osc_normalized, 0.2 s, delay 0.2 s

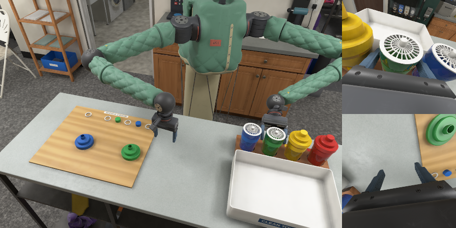R 683 -437 141, 0 0 -100, -52 -85 0, 82. L 765 75 117, 85 -39 -34, -42 -91 0, 92. Base. Camera 1441 -554 987, -73 14 -67, 18 98 1

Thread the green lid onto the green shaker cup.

[-0.060, -0.282, -0.049, -0.003, 0.002, 0.112, -0.49, 0.000, 0.000, 0.000, 0.000, 0.000, 0.000, -0.67, 0.000, 0.000, 0.000]
